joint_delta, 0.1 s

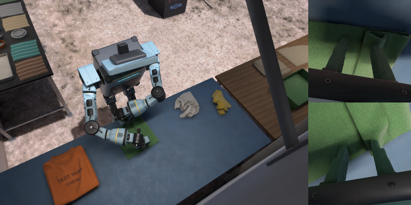R joints 89 26 -79 80 83 -73 59, 546 -81 836, -2 32 -95, 16 94 32, 38. L joints 106 -16 -110 85 90 -90 106, 317 -91 836, -1 33 -95, -6 94 33, 38. Torso joints 442. Base. Camera 1047 -419 2323, -45 34 -83, 53 85 6

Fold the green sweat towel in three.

R526501470502492480501500 L499512515517481533505500 B500500500
